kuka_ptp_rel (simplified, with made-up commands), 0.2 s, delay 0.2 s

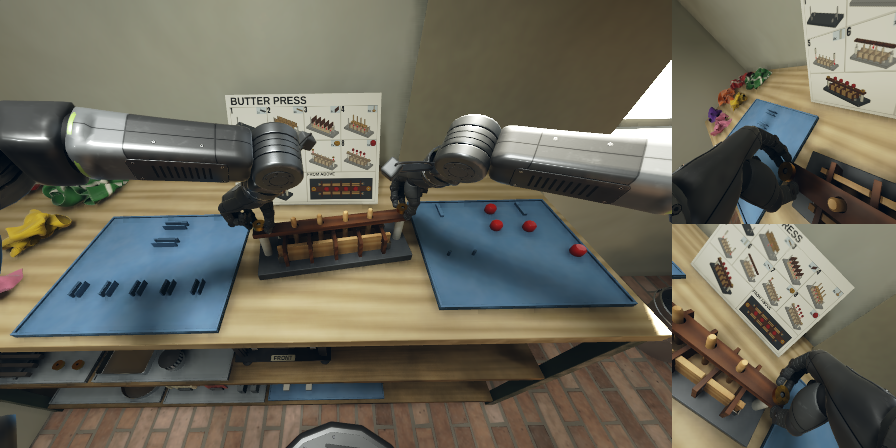R joints 114 35 -105 99 73 -58 53, 580 -95 122, -1 -1 -100, 95 31 -1, 27, tips 15 26 124, 24 68 125, 6 68 125, -10 40 64, -21 39 59. L joints 122 33 -114 107 81 -102 137, 502 212 122, 0 -1 -100, -37 -93 0, 28, tips 15 -25 124, 23 -68 125, 6 -68 125, -10 -40 64, -21 -38 57. Torso joints 193. Base. Head 6 37. Camera 154 8 498, 69 8 -72, 10 -99 -2

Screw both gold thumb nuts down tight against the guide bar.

R: PTP_REL {A1 -5.24, A2 -0.18, A3 6.49, A4 -6.45, A5 12.90, A6 -2.99, A7 -27.97}
R: GRIP(6.3)
R: SET_index({index_x 0.0, index_y -0.9, index_z 0.1})
R: SET_middle({middle_x 0.0, middle_y -0.9, middle_z 0.0})
L: PTP_REL {A1 0.29, A2 -3.59, A3 -3.33, A4 -7.72, A5 9.72, A6 -1.27, A7 10.25}
L: GRIP(17.3)
L: SET_thumb({thumb_x 0.0, thumb_y -0.9, thumb_z 0.0})
L: SET_ring({ring_x 0.3, ring_y -0.2, ring_z 1.0})
SET_torso({t1 0.9})
